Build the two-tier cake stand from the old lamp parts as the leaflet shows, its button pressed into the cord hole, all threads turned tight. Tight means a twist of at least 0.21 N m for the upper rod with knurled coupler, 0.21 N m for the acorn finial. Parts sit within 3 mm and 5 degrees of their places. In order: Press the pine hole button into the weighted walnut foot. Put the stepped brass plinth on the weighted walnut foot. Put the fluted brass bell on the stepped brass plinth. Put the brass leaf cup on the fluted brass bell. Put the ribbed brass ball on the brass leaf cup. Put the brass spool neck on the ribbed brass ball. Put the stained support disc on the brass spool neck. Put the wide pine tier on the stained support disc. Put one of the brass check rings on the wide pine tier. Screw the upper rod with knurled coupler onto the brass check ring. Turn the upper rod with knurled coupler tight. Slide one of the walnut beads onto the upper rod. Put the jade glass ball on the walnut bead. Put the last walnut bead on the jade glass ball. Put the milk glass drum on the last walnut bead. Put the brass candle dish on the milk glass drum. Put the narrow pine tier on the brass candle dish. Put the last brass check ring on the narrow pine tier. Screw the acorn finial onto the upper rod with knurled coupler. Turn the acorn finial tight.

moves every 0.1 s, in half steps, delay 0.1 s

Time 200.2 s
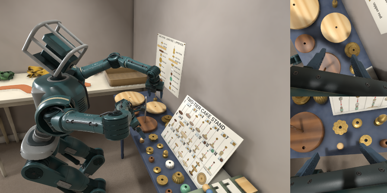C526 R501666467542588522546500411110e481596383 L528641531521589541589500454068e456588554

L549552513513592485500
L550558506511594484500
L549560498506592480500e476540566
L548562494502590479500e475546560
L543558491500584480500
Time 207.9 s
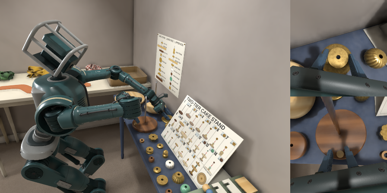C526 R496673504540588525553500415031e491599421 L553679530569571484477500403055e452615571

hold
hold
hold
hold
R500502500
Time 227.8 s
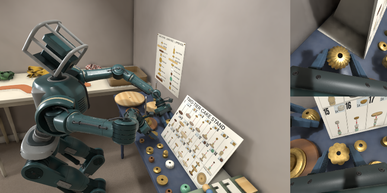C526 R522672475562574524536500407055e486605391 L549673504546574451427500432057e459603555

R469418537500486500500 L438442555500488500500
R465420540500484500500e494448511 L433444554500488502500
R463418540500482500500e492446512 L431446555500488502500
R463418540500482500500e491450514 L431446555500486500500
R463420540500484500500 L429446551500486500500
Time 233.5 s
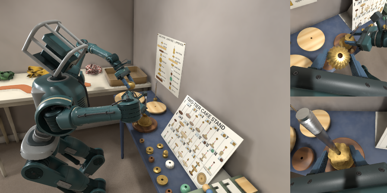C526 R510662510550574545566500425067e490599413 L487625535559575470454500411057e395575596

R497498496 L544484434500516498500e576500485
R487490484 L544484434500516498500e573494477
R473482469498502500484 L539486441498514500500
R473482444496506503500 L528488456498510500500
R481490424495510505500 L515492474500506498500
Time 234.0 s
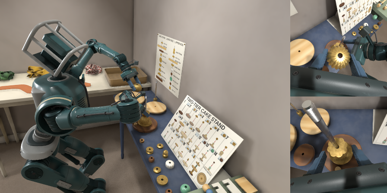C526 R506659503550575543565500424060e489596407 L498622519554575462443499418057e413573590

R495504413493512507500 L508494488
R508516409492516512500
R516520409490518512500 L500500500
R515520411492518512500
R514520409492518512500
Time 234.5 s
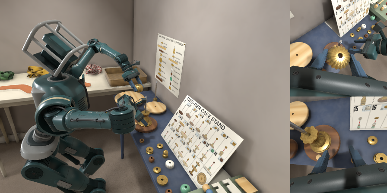C526 R507662478548582530553501415054e484597389 L499621517555574461442500418057e414573589

R516520409492516512500e469502439
R516522407492516512500
R514520409494518511500
R512518418494516511500
R510516429494514511500
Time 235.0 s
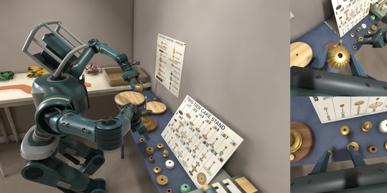C526 R511667454542589518539500408054e475600372 L499621517555574461442500418057e414573589

R508512449495510507500
R506506468499506504500
R503504485
hold
R500500500
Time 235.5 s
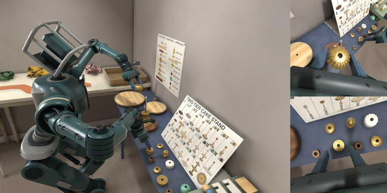C526 R512669446540591515534501406054e471601367 L499621517555574461442500418057e414573589

hold
R502502502 L502498498
R509516504 L518500486
R516532507 L535500473
R522546510 L548502464
R520550510498500500500e524510526 L550500464
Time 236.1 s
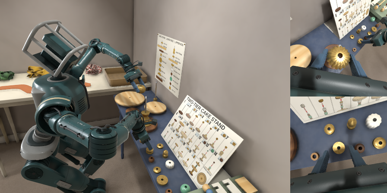C526 R515676447540591515534500406054e474604370 L505621512554575461442500418057e421571584

R511540506 L539506470
R505528503 L527512480
R500520500 L513518491
R500514500502500500473 L502522498
L498526500
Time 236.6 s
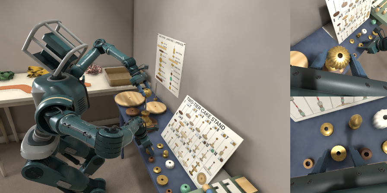C526 R517683448539591514534500406054e476606372 L512625507554574461442500419057e428571579

L500532502
L500550500
L500568502e515508491
L500582500e522522496
L500586500e528548509
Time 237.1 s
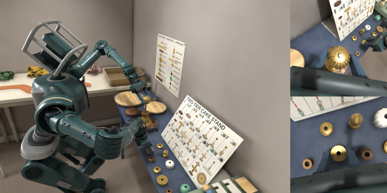C526 R517684448539591515534500406039e476606372 L511641507555574461442500419057e432575579

L500574500e527556515
L500550500
L500532502
L500522500
L500508500
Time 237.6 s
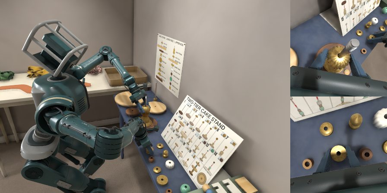C526 R517684448539591515534500406039e476606372 L512654507554574461442500419057e436583581

hold
hold
L500500500500500500500
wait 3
R498476502500498500500 L500502500500500500515
R498450511 L500504500500498500500
R492434530500494500500 L500504500
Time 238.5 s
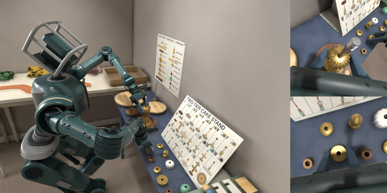C526 R517680448539591515535500406039e476604372 L512654507555574461442500419067e437584581

R486430552498490500500 L496500503
R482430565498486500500 L481490516
R479430569500486500500 L463482530502498502538
R479432569502486500500e516458548 L452486544503488505500e453502540
R482432571500486500500 L448498555506476509500e453510540
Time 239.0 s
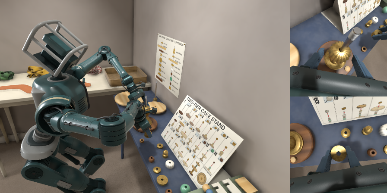C526 R513661464538591518544500410039e480594382 L506652512555575463444500417085e430583586

R482432573500486500500 L455512558506470511500e463506528
R481432569500486500500 L464518552506468511500
R481432569502486500500 L469522549507466513500e485512515
R481432569502486500500 L469524547505466513500e487522517
R482432571500486500500 L467526547503466514500
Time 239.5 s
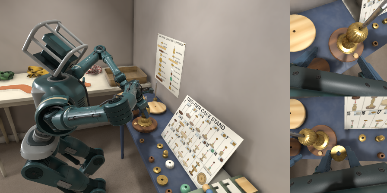C526 R508643483535591523556500417039e483584397 L495656527554582483471500404110e422587593

R481432569500486500500 L469524549503468514500
R482438565502486500500 L469524547503468514500
R485446556502488500500 L469522547502468512500
R490460541500492500500e493478538 L470520543502470512500e485524515
R493474526500496500500 L475518536500474512500e489524515
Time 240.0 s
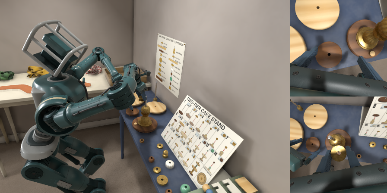C526 R503626500532591528565500424039e482578410 L487663540547588500501500400110e418591597

R496488513 L484514524500482508500
L493508514501490504500
L495504507
hold
L500498500500500500500
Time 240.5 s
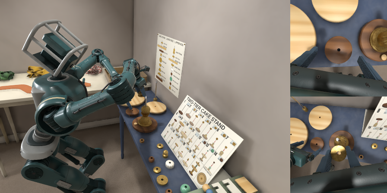C526 R502624503531591528566500425039e482576412 L483666545542591505513500401110e417592598

hold
R502500502 L502502500
R517500515 L508518500
R535502530 L516536501
R537508531 L523550502
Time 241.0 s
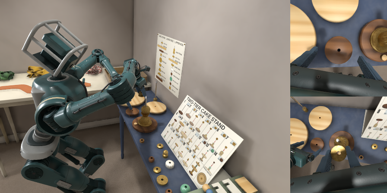C526 R505624505531591528566500425039e483578415 L485668545542591506513500401110e419594597

R527512525 L521552502
R515516513 L512544500e518534498
R505522505 L504532499e509532502
R500526500 L500520500
R500530498 L500512500500500500477
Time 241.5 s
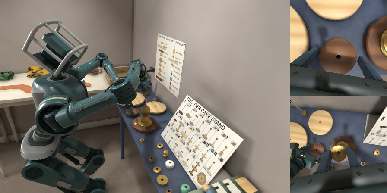C526 R510629509531591528566500425039e485581419 L488680545542591506513500401110e423601597

R500546500 L500508500
R500562500
R500562500e508520500
R500550500e504514501
R498534500
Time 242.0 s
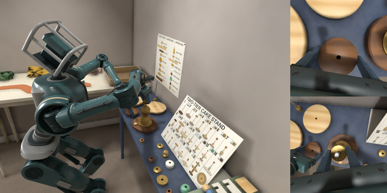C526 R510642509531591528566500425039e487586419 L488681545542591506513500401099e424601597

R500522500
R500510500
R500504500
R500502500
hold
R500502500500500500515
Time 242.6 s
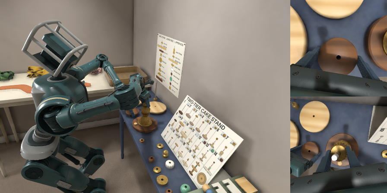C526 R510646509532591528566500425039e487587419 L488681545542591506513500401099e424602597

hold
hold
hold
R500498498 L500498500
R487490486 L500476498
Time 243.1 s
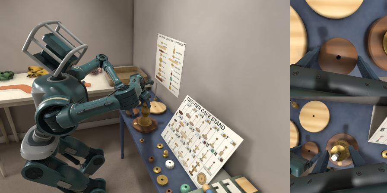C526 R510647509532591528566500425054e487588419 L488681545542591506513500401099e424602597

R473482469 L500448492500502500500
R476492444498506500500 L505426476500510500500
R489510425498512502500e492492438 L510416459500520500500e502456487
R502530416498514502500 L512412449500524500500e509450482
R512540416496516503500 L514412446500524500500e510454480
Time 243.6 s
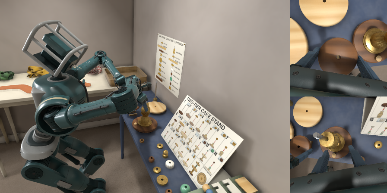C526 R506647493533591525561500421054e485585405 L490661537542591500501500400099e423592594

R523546420497518505500 L514414446500524500500e512460477
R529548421497518505500 L513412444500526500500e512462477
R536548424497518505500 L513412444498526500500e513464475
R543548430496518503500 L514414446498524500500e515466473
R550546435496516503500 L513420451500524500500e515470473
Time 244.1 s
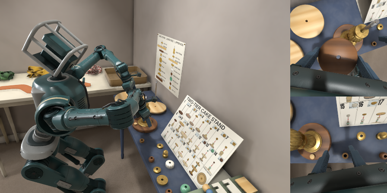C526 R514660472533593517547500412054e483592390 L493637522541591490478500403099e427582588

R553544436498516502500 L509428455500522500500e515474474
R550542443498516502500 L508448468500516500500
R545536452498514502500 L506468478500508500500
R534526467498510502500 L502486491500504500500
R520516478
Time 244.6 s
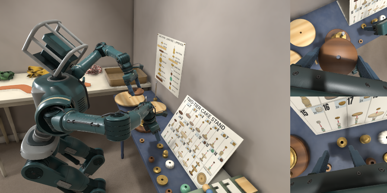C526 R527671458532594512535500406054e482599384 L495624514539591486465500406099e430577583

R508506490500502500500
hold
R500500500
hold
R502504502 L504500499
R511524506 L523500491
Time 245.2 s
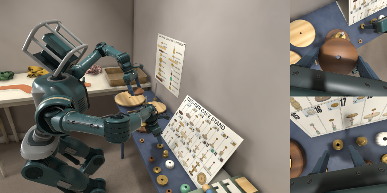C526 R528672457532594511534500406054e482599383 L495624514539591486465500406099e430577583

R520544510 L545500483
R520550510 L563500477
R516544509 L563500477
R507532505 L549506480498498498500
R502520502500502500471 L532514487
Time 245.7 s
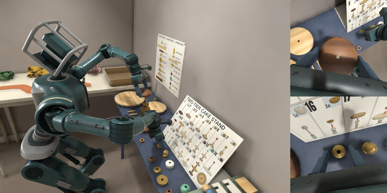C526 R532683459532594511534500406054e485605388 L509625509539591485465500406099e439578574

R500508500 L515520495500500498500
R500502500500500500500 L504524499
L500532500
L500538500
L500546500e504510501
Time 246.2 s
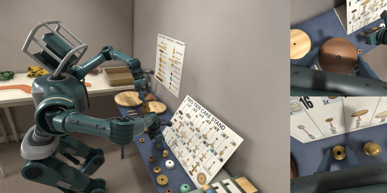C526 R532684459532594511534500406037e485606388 L511633508540591485465500406099e442582574

L500550500
L500540500
L500524500
L500510500
hold
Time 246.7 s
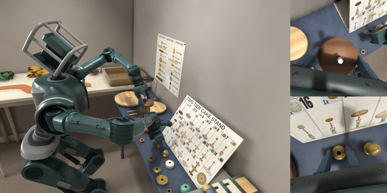C526 R532684459532594511534500406037e485606388 L511641508540590485465500406099e443584574

hold
L500500500500500500500
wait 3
L500502500500500500511
L500504500500498502500
L500504500
hold
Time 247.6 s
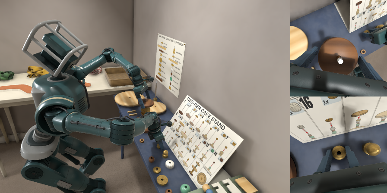C526 R532684459532594511534500406037e485606388 L511642508540591486466500406110e443584574

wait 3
R500498500 L500498500
R500488500e500488498 L500490500e498490502
R500476500e500476498 L500476500e498476502
R500464500e500464500 L498464500e498464502
R500456500e500458498 L500456500e498458502
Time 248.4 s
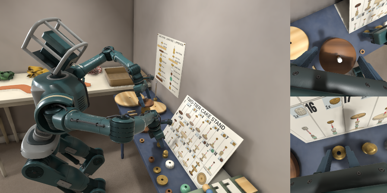C526 R532679459532594511534500406037e485601388 L511637508540591486466500406110e443579574

R500446500e497452496 L500446500e498452500
R500448500e498452498 L500448500e498452500
R500454500e500456498 L500454500e498456500
R500460500e500458500 L500460500e500460500
R500462500e500460500 L500462500e500460502
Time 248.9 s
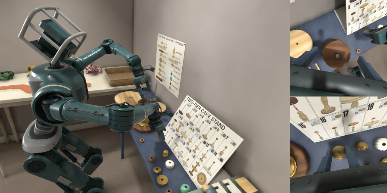C526 R532666459532594511534500406037e485589388 L511624508539591486466500406110e443567574

R500458500e500458500 L500458500e500458500
R500460500e500458500 L500460500e500458500
R500458500e500458500 L500460500e500460500
R500458500e500460500 L500460500e500460500
R500460500e500460500 L500460500e500460500
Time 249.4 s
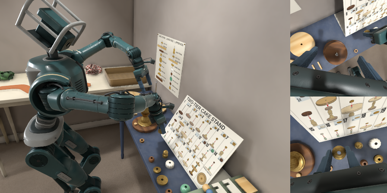C526 R532654459532594511534500406037e485577388 L511612508539591486466500406110e443556574

R500464500e500462500 L500462500e500460500
R500462500e500460500 L500460500e500460500
R500460500e500460500 L500460500e500460500
R500464500e500462500 L500464500e500462502
R500474500e502466502 L500474500e502466502
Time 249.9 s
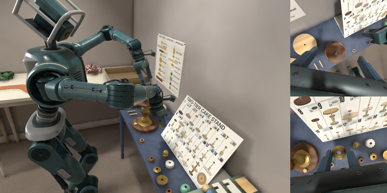C526 R532644459532594511534500406037e485567388 L511602508540591486466500406110e443545574

R500486502e500480502 L500486500e500480502
R500496500 Le500494500
hold
hold
hold
L500500500
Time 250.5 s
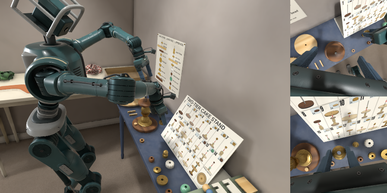C526 R532642459532594511534500406037e485564388 L511600508540591486466500406110e443542574

R494492509500496500500 L495506507493498497460
R482482524500490500500 L482514520482494491460
R469468541500482500500 L468522535469490486460
R458458555500476500500 L458528545456486486460
R453452562500474500500 L453532548447488492460
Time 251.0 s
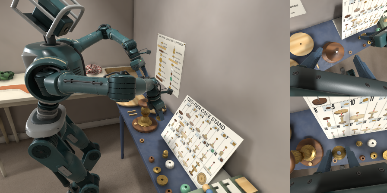C526 R526636467531594515545500411037e486561391 L505605515548582470472482406077e431550589

R452450565500472500500e506474529 L452532546445490499460
R452450567502472500500e505470534 L454530544444494505466
R452452565502472500500 L455528542443498511500
R450452565500472500500 L455528542444500515500
R452450565500472500500 L456526544447500519500
